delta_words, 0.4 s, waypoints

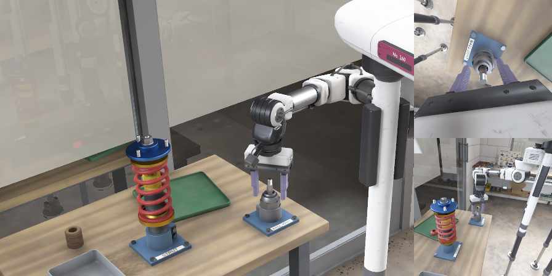R 93 905 1499, -1 100 0, -94 -1 33, 60. Base. Camera 991, -3 44 90, 100 7 0

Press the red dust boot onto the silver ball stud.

R left 26 up 74 away 7 cw 2 close 9 B500500500
